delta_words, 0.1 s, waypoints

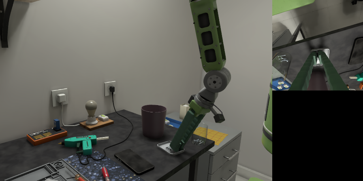R 175 410 806, -30 90 30, -79 -6 -61, 5. Camera 441, 0 23 97, 100 -2 0

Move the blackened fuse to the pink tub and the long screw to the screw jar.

R up 30 tipaway 0 close 4
